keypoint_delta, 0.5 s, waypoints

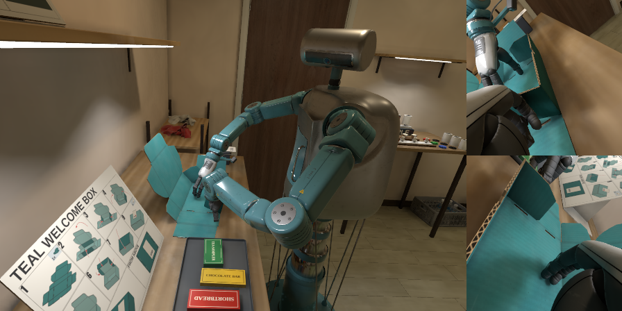R -89 594 1036, -15 99 5, -41 -2 -91, 83, tips 15 -3 125, 21 94 126, 5 96 125. L -25 578 827, 0 100 0, 16 0 -99, 29, tips 16 -17 107, 16 -77 108, 6 -44 74. Base. Camera 611, 3 38 93, 100 -7 0

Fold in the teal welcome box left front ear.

R501513501495498490508502519t500507501i500498500m500497500 L528516556501501497500501506t500500500i500499500m500500500 B500500500
